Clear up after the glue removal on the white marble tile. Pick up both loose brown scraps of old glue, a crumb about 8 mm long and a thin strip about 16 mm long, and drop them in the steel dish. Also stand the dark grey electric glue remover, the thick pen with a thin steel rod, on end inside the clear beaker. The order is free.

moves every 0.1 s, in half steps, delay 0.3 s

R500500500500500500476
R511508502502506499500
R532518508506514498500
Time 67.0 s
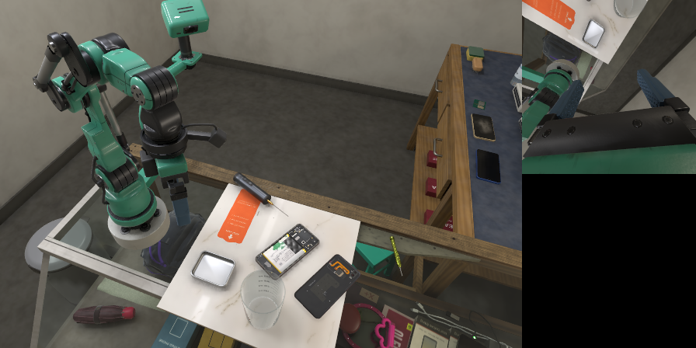C547 R472599327497600493537495407076

R556532515510524501500
R576548523516534502500
R584558532517538503500
R583562541518540505500
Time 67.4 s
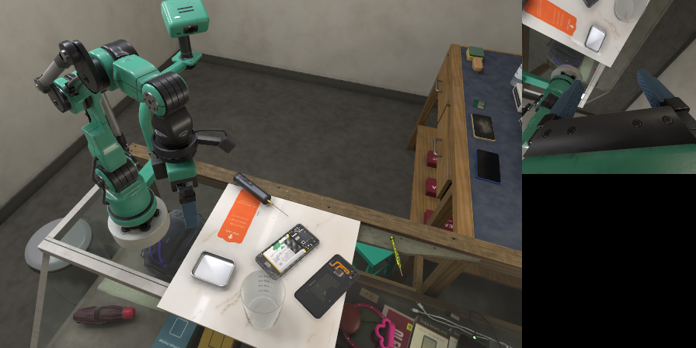C547 R477601328497600496530497405065

R576562548516540506500
R571566556514538510500
R564568563514538514500
R556568566513538515500
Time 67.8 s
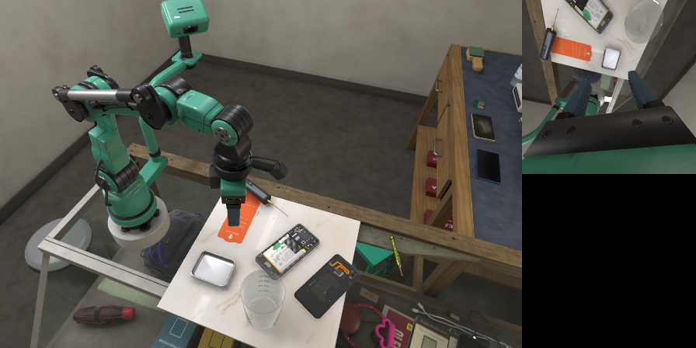C547 R494614336494599509502509400052

R547568570510536518500
R540570574509534520500
R531572578508534523500
R522572579507532524500
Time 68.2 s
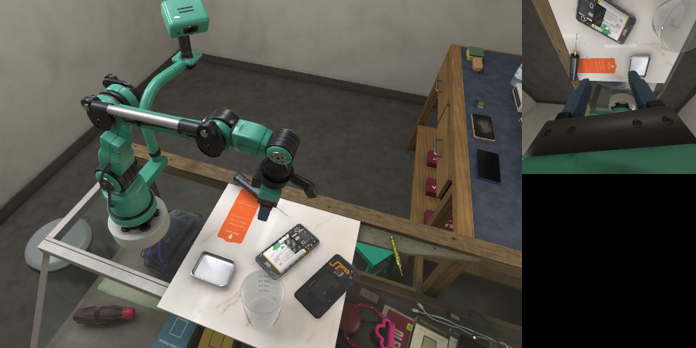C547 R507629350487597521473517405052

R512572581504532524500
R503572583501530526500
R495574578499528527500
R486574572498524526500
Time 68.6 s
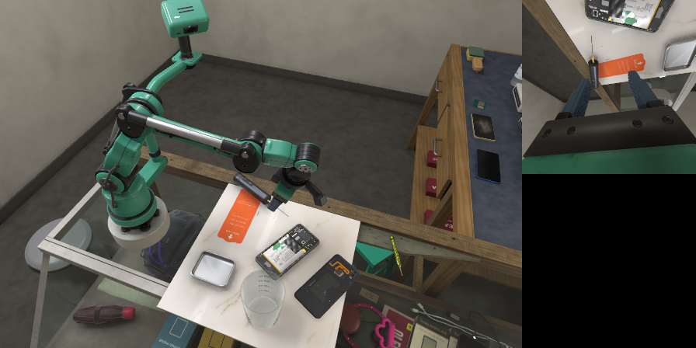C547 R513645366477593530448514416052

R483564557498516518500
R485548534499508510500
R490530517
hold
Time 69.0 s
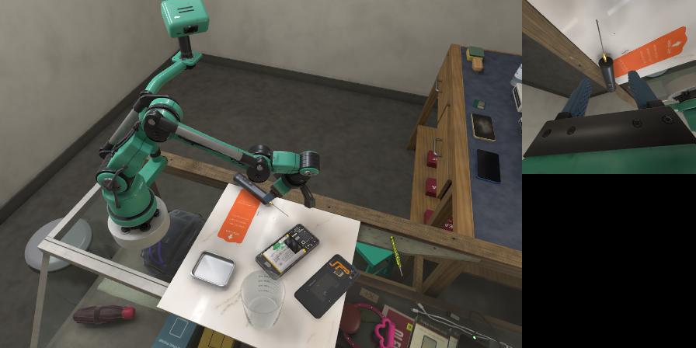C547 R511660383466588534432502427052

hold
hold
hold
R494514506500502500500
